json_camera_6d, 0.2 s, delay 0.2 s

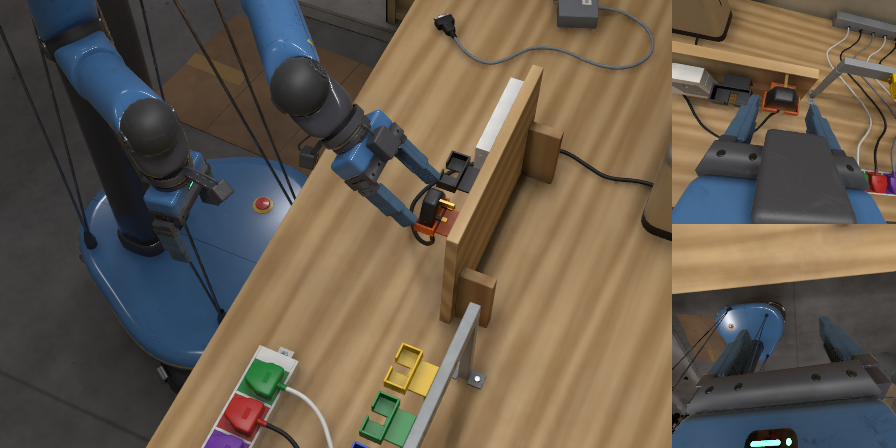R -206 2 1526, 15 57 81, -35 80 -49, 94. L 110 -38 1421, 71 62 34, -43 76 -48, 68. Base. Camera 2241, -4 -56 -83
{"right": {"position": [-0.206, 0.002, 1.526], "rotation": [0.925, 0.203, -0.320, -0.346, 0.797, -0.495], "gripper": 0.094}, "left": {"position": [0.110, -0.038, 1.421], "rotation": [0.561, -0.191, -0.806, -0.434, 0.761, -0.482], "gripper": 0.068}, "base": [0.000, 0.000, 0.000]}

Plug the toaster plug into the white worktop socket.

{"right": {"position": [-0.206, 0.002, 1.526], "rotation": [0.925, 0.203, -0.321, -0.346, 0.797, -0.495], "gripper": 0.094}, "left": {"position": [0.119, -0.033, 1.422], "rotation": [0.561, -0.190, -0.805, -0.433, 0.762, -0.481], "gripper": 0.028}, "base": [0.000, 0.000, 0.000]}
